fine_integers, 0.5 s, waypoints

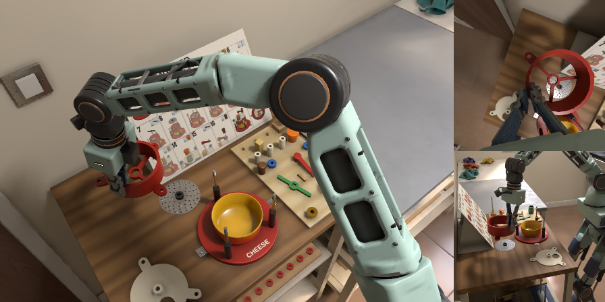R 600 203 193, 12 9 -99, 60 -80 0, 6. Base. Camera 48 268 889, 54 -35 -77, -59 -81 -5
60042,20282,19314,-29253,-9727,-2292,608,0,0,0

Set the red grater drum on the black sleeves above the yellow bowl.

53610,14837,21869,-31209,-1210,-2462,0,-6,-14,0
